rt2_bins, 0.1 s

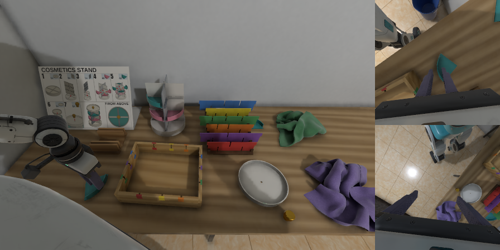R 310 -290 344, 0 0 -100, 58 81 0, 128. L 232 443 50, 0 0 -100, -5 100 0, 29. Base. Camera 143 38 582, 64 33 -69, 46 -89 0

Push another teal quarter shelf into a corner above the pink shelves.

0 128 128 128 128 128 128 0 128 128 123 128 128 128 198 128 128 128
